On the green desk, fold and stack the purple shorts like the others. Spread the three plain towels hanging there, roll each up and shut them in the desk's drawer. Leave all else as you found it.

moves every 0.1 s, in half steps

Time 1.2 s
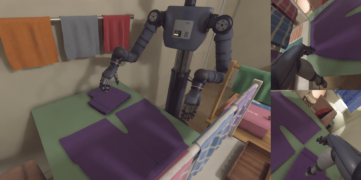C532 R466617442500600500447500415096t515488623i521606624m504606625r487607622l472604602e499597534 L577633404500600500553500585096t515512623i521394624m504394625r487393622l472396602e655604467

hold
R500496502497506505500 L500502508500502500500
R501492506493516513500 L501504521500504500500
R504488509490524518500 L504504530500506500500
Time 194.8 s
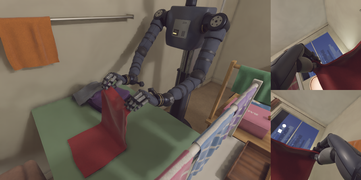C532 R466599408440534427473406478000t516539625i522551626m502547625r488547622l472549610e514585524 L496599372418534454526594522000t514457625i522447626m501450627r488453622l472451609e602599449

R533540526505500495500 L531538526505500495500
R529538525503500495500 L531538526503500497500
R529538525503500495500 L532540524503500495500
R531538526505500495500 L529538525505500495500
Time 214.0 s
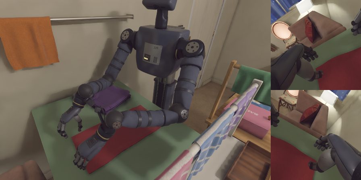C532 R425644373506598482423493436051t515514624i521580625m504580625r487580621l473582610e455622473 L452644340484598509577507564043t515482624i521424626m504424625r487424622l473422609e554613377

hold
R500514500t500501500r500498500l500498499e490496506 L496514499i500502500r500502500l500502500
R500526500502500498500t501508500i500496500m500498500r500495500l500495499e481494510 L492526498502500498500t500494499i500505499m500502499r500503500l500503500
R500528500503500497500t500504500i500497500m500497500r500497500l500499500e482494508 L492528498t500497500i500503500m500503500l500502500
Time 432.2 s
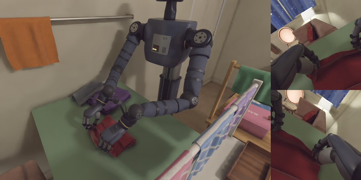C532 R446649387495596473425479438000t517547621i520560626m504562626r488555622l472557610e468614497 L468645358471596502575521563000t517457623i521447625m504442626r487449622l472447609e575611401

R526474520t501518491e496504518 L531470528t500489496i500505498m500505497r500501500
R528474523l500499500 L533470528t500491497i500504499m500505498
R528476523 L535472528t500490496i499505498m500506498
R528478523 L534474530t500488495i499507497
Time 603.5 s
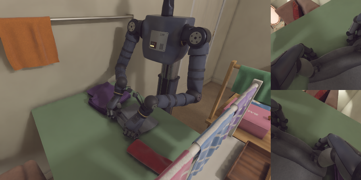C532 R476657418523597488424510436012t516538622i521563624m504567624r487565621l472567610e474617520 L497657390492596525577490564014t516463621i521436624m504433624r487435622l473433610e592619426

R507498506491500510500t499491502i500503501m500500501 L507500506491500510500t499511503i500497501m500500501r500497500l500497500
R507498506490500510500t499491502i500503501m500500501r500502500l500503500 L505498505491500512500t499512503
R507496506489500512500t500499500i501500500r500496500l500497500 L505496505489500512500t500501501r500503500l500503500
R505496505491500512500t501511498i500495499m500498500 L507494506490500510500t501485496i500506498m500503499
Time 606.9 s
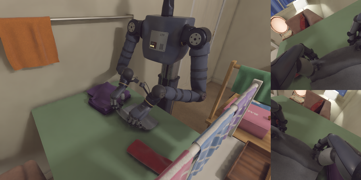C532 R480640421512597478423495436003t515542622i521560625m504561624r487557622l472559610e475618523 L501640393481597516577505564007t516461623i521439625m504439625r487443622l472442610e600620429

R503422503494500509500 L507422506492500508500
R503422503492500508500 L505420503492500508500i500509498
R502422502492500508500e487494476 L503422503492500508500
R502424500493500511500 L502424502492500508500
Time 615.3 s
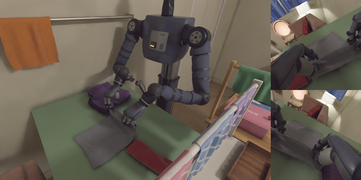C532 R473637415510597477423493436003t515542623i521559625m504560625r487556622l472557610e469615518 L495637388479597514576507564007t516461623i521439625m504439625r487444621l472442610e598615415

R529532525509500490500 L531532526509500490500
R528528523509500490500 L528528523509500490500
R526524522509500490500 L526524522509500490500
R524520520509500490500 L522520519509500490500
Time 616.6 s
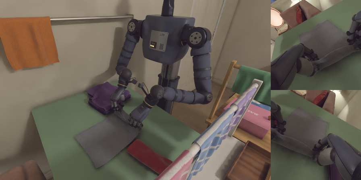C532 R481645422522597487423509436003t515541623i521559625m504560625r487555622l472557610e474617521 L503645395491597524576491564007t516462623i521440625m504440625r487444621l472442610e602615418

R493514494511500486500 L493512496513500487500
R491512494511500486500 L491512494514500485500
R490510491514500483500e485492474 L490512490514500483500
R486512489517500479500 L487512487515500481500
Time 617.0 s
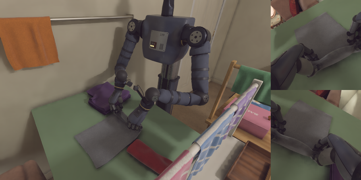C532 R480648421534594497425524438003t515541623i521558625m504560625r487555622l472557610e472616516 L502648394502594534574476562007t516462624i521440625m504440625r487444621l472442610e595615414

R481512483517500479500 L481510485517500479500
R479512483517500481500 L479512483517500479500
R481514485514500483500 L481514483514500483500
R485514486512500484500 L485514486512500484500
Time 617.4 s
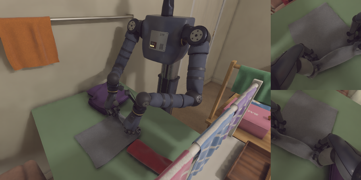C532 R476651418547588508431543442003t515541623i521558625m504560624r487555622l472557610e470614508 L498651391516588545569457558007t515462624i521441625m504440625r487444621l472442610e582612409

R486514489511500486500e486488472 L486514489511500486500
R488510491510500490500e481486475 L488512491511500488500
R489506493502500498500e488492491 L492506492502500498500l500501500
R493502494492500506500 L493500494492500508500
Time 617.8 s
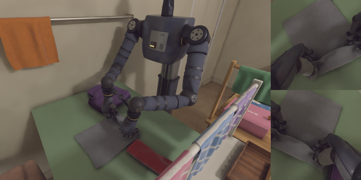C532 R474653415553584513434551445003t515541623i521558625m504560624r487555622l472557610e467612503 L496653389522583551566449555007t515462624i521441625m504440625r487444621l472442610e576610406

R497500497489500512500t501508497i500495498m500498499r500502500l500501500 L497498497489500512500t501490496i500505498m500503499r500499500l500499500
R498498498489500514500t500497500i500501499m500501500r500506500l500506500 L498498498489500512500t500500499i500499500m500499500r500495500l500494500
R497500497489500514500t500490502i500505501m500504501r500509500 L497500497489500514500t500507501i500496501m500497501r500492500
R495500497491500512500t500489502l500507500 L495500497489500514500t499508501i500496501m500496501r500493500l501493500
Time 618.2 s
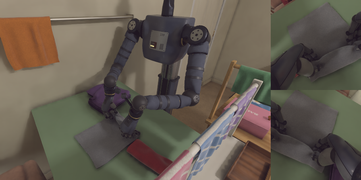C532 R472653415545589506430539441008t515538623i521561625m504561625r487560622l472562610e467613507 L494653388514589543571460559012t516465624i521438625m504438625r487439621l472438610e580612408

R495500497491500512500t500487502i500506501m500505501r500506500l501507500 L495500495491500512500t499509501i500495500m500494500r500494500l500493500
R497500497490500510500t500494500i500503500m500503500r500503500l501504500 L495500495491500510500i500497500m500497500l500495500
R497502495490500510500t500495500i500504500m500504500r500504500l500505500 L497502497491500510500t500504500i500496500m500496500r500496500l500496500
R495502495491500510500t500499500i500502500m500502500r500502500l500502500 L497504497491500510500i500497500r500497500l500497500
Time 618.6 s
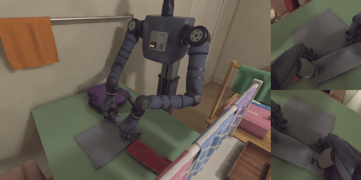C532 R471653413537593499427529438024t515527625i521566626m504566625r487567622l473568610e468613509 L493653386506593537574471561025t515474625i521433626m504433625r487433621l472431610e583613410

R493502496491500510500t500497500i500504500m500504500r500504500l500505500 L495502495491500510500t500503500i500496500m500496500r500496500l500496500
R495504497491500510500l500503500 L495502497491500510500
R497504497491500510500t500496500i500505500m500505500r500505500l500505500 L497502497490500510500t500504500i500496500m500496500r501496500l500496500
R497502497491500512500i500502500m500502500r500502500l500502500 L497502497489500512500
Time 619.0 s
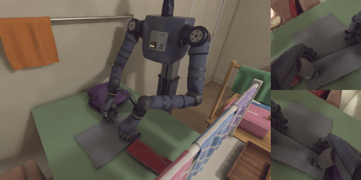C532 R470654412530595493425519437032t515523625i521570626m504570625r487571622l472573610e468614512 L492654385499595530576481563033t515477625i521429626m504429625r487429622l472427610e586614412

R498500498489500514500t500494500i500504500m500504500r500504500l500504500 L496502499489500514500t500504500i500496500m500496500r500496500l500496500
R500500498486500515500t501496500 L498500500488500518500
R500500500484500517500t501493500i500505500m500505500r500505500l500505500 L500498500485500519500t501504500i500496500m500496500r500496500l500496500
R500498500484500517500r500503500 L500498500486500517500
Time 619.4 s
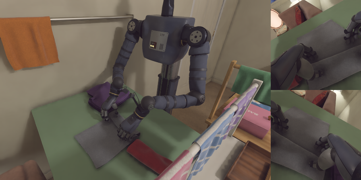C532 R469654411518597484424503436042t515517625i521575626m504575625r487575622l472577610e470616516 L491654385487597521577497564041t515481625i521425626m504425626r487424622l472423610e592616415

R500500500491500510500t500496499 L500500498491500510500
Lt500501500
hold
Rt500501500
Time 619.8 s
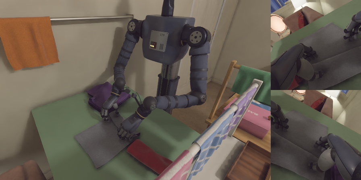C532 R468654411514597480424497436048t515514624i521577626m504577625r487577622l472579610e471616517 L490654384482597517577503564045t515483625i521423626m504423626r488423622l472421610e594616417

hold
Rt500502501
Rt500502501
R500500500t500502500 L502500500
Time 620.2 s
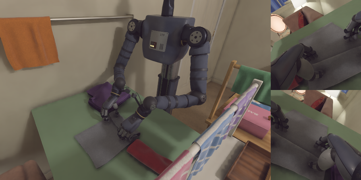C532 R468654411514597480424498436047t515515625i521577626m504577625r487577622l472579610e471616517 L491654384482597517577503564045t515483625i521423626m504423626r488423622l472421610e594616417

Rt500502500
Rt500502500
hold
Rt500502500
R498492500t500500499i500501500m500501500r500501500l500501500 L500492500498498500500t500501500i500499500m500499500r500499500l500499499
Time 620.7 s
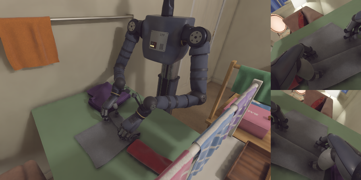C532 R468654411514597480424498436045t515517625i521577626m504577625r487577622l472579610e471616517 L491654384482597517577503564045t515483625i521423626m504423626r488423622l472421610e594616417

R498476498502496500500 L503476497498494498500
R495468493502494500500t500498500i500502500m500502500r500502500l500502499e480490489 L503468495500492498500t500502500i500498500m500498500r500498500l500498500
R492474492502494500500m500501500e478488487 L503472495500494498500i500499500
R483482484502494502500t500497501m500502500r500502500l500502500 L494480488498496498500t500502500i500498500m500498500r500498500l500498500
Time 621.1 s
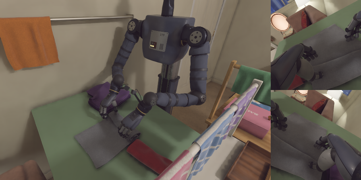C532 R467648410514597482426498432048t515515624i521579626m504579626r487579622l472581609e468614516 L491648383483597515574502568049t515485625i521421626m504421626r488421621l472419609e594616417

R471488473t500498500 L480488473i500499500
R454494459500500502500t500498500i500502500m500502500r500502500l500502500 L461494456498500500500t500502500i500498500m500498500r500498500l500498500
R435496444499500504500l500501500 L442496440496500501500
R428496438499500504500t500498500i500502500m500502500r500502500l500502500 L431498433t500502500i500498500r500498500l500498500
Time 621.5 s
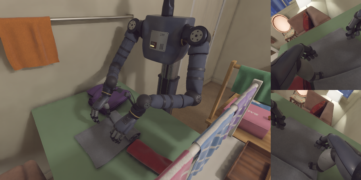C532 R455647400512598482427496432052t515513624i521581626m504581626r487581622l472584609e464611507 L481647372483598513573504568053t515487625i521419626m504419626r488419621l472417609e584614412

R433496442497500503500r500502500 L432498437495500503500m500499500
R442500450497500503500e482474455 L443500446
R453506456 L453506454
R459514464497502503500t500499500i500501500r500501500 L459514462498498502500t500501500i500499500m500499500r500499500
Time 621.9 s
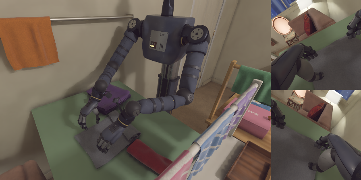C532 R443648389510598481427494432055t515512624i521581626m504582625r487582622l472585609e460605497 L469648360482598512573505568054t515488625i521418625m504418626r488418621l472416609e570608405

R464520467 L464520467497498503500
R470524471498500502500i500501500m500501500l500501500 L469524472497500503500t500501500i500499500r500499500l500499500
R478526479497500503500 L478526479t500501500
R486526489l501500500 L487526487498500502500
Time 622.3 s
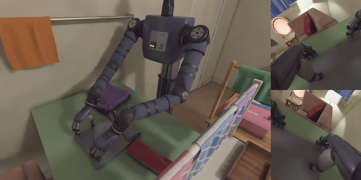C532 R437653383508598480427492432056t515511624i521582626m504583625r487583622l472586609e461603490 L463653355481598511573507568056t515489625i521418625m504418626r488417621l472415609e561604404

R495524497500500500500l500499500 L495524495
R500522498500500498500m500499500r500499500 L500522500500500498500t500499500i500501500m500501500r500501500l501501500
R500518500502500498500l500499500 L500518500
R500512500t500503500i500499500r500497500l500497500 L498512500t500497500r500503500l500503500
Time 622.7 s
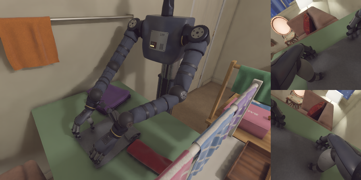C532 R436658382509598481427494432056t515511624i521582626m504582625r487582622l472584609e462603488 L462658354481598511573507568055t515489625i521418625m504418626r488418621l473416609e559603404

R500506500500500500500t501514499i500494499m500497499r500495500l500495500 L500506500t501487498i500506499m500504499r500506500l500506500
Rt502526496i500487499m500494499 Lt500495500i500505500m500505500r500505500
R500504502498500502500t502532492i500483497m500490498r500495500l500496500 L502504500500500502500i500501500m500501500r500504500l500504500
R502502502t502526492i500484497m500488498r500493500l500493500 Lt500489499i500507500m500505500r500505500l500505500
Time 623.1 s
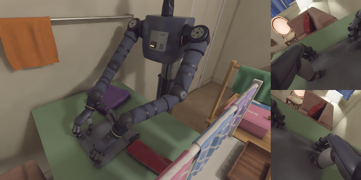C532 R436658383509598480427492432016t517540619i521567624m504574624r487577622l472578609e463603488 L462658354480598511573507568045t516482624i521422625m504422625r488423622l473422609e559603404

R502500502498500502500t501513496m500490499r500490500l500491500 L503502503498498502500t501476495i500513498m500507499r500505500
R502500502t500500501i500496500m500493500r500490500l500491500 Lt502470491i499517497m500510498r500504500l500504500
R502500502500500502500t499494504i500499501m500497501r500492500l500493500 L503502503498500502500t502476492i499515497m500511498r500506500l500506500
R503502503500500502500t499493504i500500501 Lt501486494i500511497m500510498r500508500l500507500
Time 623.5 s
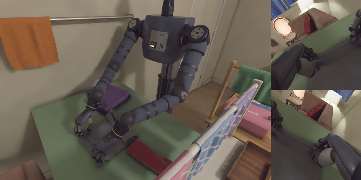C532 R437658383507597479427491432007t517542620i521562624m504566624r487566622l472568609e463604490 L463658355480597509573509568004t517455618i520438623m504434623r488430622l472429609e560604405

R503502503498500502500t499490504i500503501m500501501r500500499l501500500 L503500503499500504500t500495499i500507498m500506499r500508500l500507500
R505500503498500502500t499487503i500504501m500501501r500501500 L505500505i500507499m500505500r500506500l500506500
R505500505i500503501r500502500l500502500 L505500505498500502500t500498500i500506499m500503500r500504500l500505500
R505502505498500502500t499500501r500496500l500497500 L505500503t500491497i500510497m500506499r500504500l500504500
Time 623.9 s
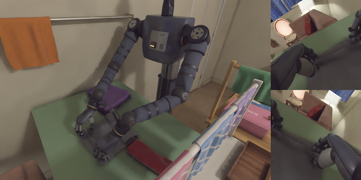C532 R438658384506597477427489432021t516530623i521566625m504567625r487567622l473568609e463605491 L464658356478597507573512568003t517456619i521439624m504437624r488438622l472436609e562606406

R505502505t501514496i500494498m500497499 L505502503498500502500t500491497i500510497l500503500
Rt502525491i499488496m500494498 L503500503t500494499i500508498r500503500
Rt503525490i499487496m500493498l500498500 Lt499498500i500507498m501503499r500503500l500502500
Rt502515494i500492498m500496499r500498500 Lt499502502i500505499m501503500l500502500
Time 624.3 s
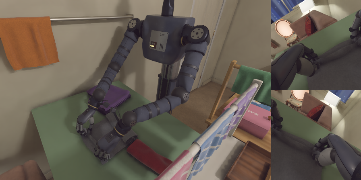C532 R438658384506597477428488432002t516544620i520561623m504562624r487563621l473564609e464606492 L464658356477597507573513568002t518456620i521439625m504438624r488441622l472439609e564607407

R502500500t501511496i500493499r500498500l500498500 Lt498504502i499504499m500502500r500502500
R502500500t501506498i500494499m500498500r500497500l500497500 Lt498506502i499502500r500502500
Rt500502499i500496499r500497500 Lt498505502i500501500r500502500l500502500
Rt500500501i500498500m500499501r500497500l500498500 Lt499504502m500501500
Rt500499501m500499500 L500502500t499503501i500499500
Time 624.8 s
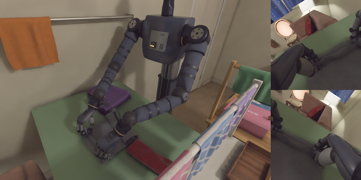C532 R438658384506597477428488432004t516542622i521561625m504562625r487560622l473561609e464606492 L464658356477597507573513568008t516463623i521441624m504439625r488443622l472442609e564607407

Rt499497501i500499500l500499500 Lr500502500
Rr500498500l500498500
Rr500498500
R498500498t500497501r500499500l500501500 L500500500502500498500t500502501i500500501r500500499l500499500
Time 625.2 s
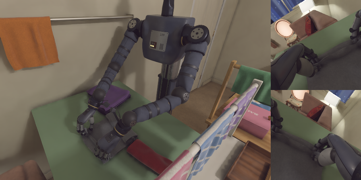C532 R438658384506597477428488432006t516540623i521560624m504561624r487559622l472559609e464606492 L464658356477597507573512568009t515464623i521440624m504440625r488444622l472442609e564607407

R498498498502502498500t499496502i500498501m500497501l500501500 L498500498t500500501i500502501m500503500r500499499l500498500
R497498497 L497498497502500498500t500502501i500501501m500501501l500499500
R497498497502500498500t500502501i500497501m500496501r500495500l500495500 L497496497502500498500t500491497i500504498m500503499r500502500l500502500
R497496497t500504500i500495500m500495500 L497496497502500498500t502481493i500509496m500506498r500503500l500503500
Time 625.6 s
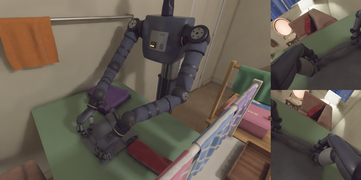C532 R438657384507597478427490432005t515537625i521558626m504558626r487556622l472558610e463605491 L464657356479597509573510568004t516461623i521443624m504441625r488444621l472442609e563606406

R497496497501500496500t500505500i500494500m500495500r500494500l500494500 Lt502476490i500512495m501507497
Rt500505500i500494500m500494500r500494500l500494500 L498498500500500498500
Rt500507499i500493499m500494499r500494500l500494500
Rt500505499i500492498m500493499r500495500
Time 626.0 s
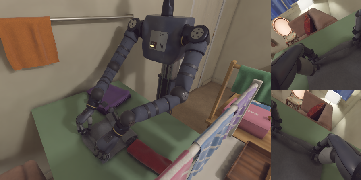C532 R438657384508597479427491432002t515537626i521554627m504555627r487549622l472551610e463604490 L463657356480597509573509568002t516459623i522443624m505442625r488446621l472444609e562605405

Rt500504499m500492499 Ll500501500
Rt500508498i499495498m500496498 Lt502480491r500501500
Rt501519494i499490496m501494496 Lm500507497
Rt502529489i498486494m501492495
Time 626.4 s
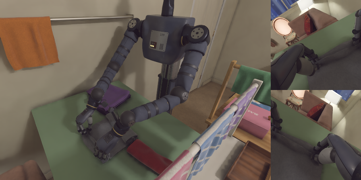C532 R438657384508597479427491432001t515537626i522552626m504554627r487547622l472549610e463604491 L464657356480597509573509568002t516459623i522443624m504442625r488446621l472445609e562605405

Rt503533486i498482493m501490495
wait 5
R500502500
hold
R500502500
hold
hold
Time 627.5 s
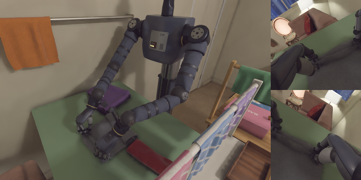C532 R438657384508597478427491432001t515537626i521551626m503554627r487547622l472549610e463604490 L464657356480597509573509568002t516459623i522443624m504442625r488446621l472445609e562605405

R503478505500500502500 L503476503
R508454508e484498517 L509452506500500502500e525504491
R512444511 L512444511e532500485
R515446514500500502500 L515448516498500502500e529502488
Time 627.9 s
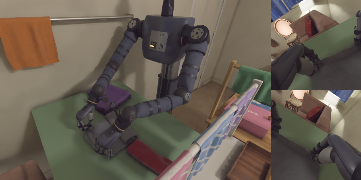C532 R439649385507597478427490432001t515537626i521551626m503554627r487547622l472549610e460604493 L465649357479597509573510568002t516459623i522443624m504442625r488447621l472445609e566606404

R519452517 L517452516
R520456519 L520456519
R524458522 L525458524
R529460527 L529458527
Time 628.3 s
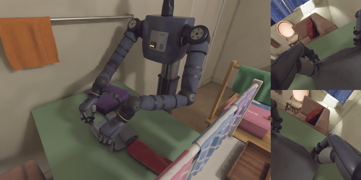C532 R444639389506597478427489432001t515537626i521551626m503554627r487547622l472549610e459605498 L470639361478597508573511568002t516459623i522443624m504442625r488447621l472445609e572607403

R532460530 L532460530
R534460530 L534460530
R536460533503500497500 L536462533505502497500
R537460535506500493500 L537460537508500494500
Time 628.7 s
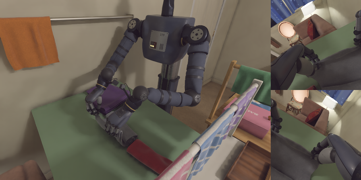C532 R451630397507597478427490432001t515537626i521551626m503554627r487547622l472549610e459607502 L477630368479597509573510568002t516459623i522443624m504442625r488447621l472445609e579609404

R541460538506500493500 L540460540506500493500
R544462541506500493500e496500507 L542460540506500493500
R544470541508500494500 L543468538508500492500
R541480536508498492500 L541480538508502492500
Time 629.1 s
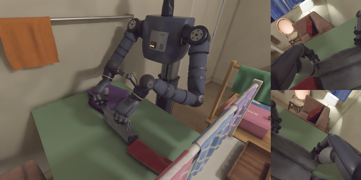C532 R461622406512598482426497432001t515537626i521551626m503554627r487547622l472549610e459607504 L487621377484598513573503568002t516459623i522443624m504442625r488447621l472445609e584609404

R538496533510498490500 L535498535508502492500
R532512530510500490500 L532512530511500488500
R531524528511500488500 L531524528511500488500
R531532528511500488500 L529532527511500488500t502479491
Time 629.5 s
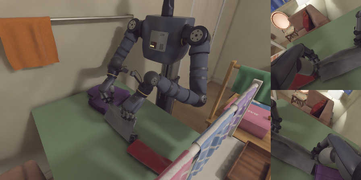C532 R469624413520598490427508432001t515537626i521551626m503554627r487547622l472549610e461609506 L495623384491598520573493568002t516459623i522443624m504442625r488447621l472445609e588610405

R529536527510500490500 L529536527511500488500e521502507
R529538525511500488500 L527538527511500488500e525496498
R527538525511500488500 L527538527511500488500e525498500
R525538524511500488500 L527538525511500488500
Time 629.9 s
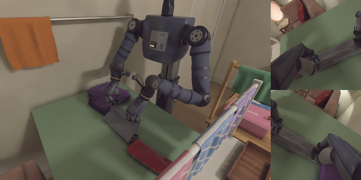C532 R476632419528596497428519433000t515537626i521551626m503553627r487547622l472549610e465612510 L501632391500596528572481567002t516459623i522443624m504442625r488447621l472445609e593611406

R525540524511500488500 L527540525511502488500
R525540524510500490500 L525540524510502490500
R525542524510500490500m501490495 L524540522510500490500l500501500
R524540522511500488500 L524542522511500488500
